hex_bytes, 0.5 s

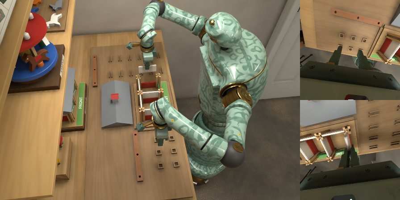R -19 988 968, -1 100 0, -14 0 99, 7. L 38 989 543, -1 100 0, -11 0 99, 46. Base. Camera 1193, 0 80 60, 100 0 0

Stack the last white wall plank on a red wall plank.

7E17EB85A8087F6853FFF80080080080080080093F800800800
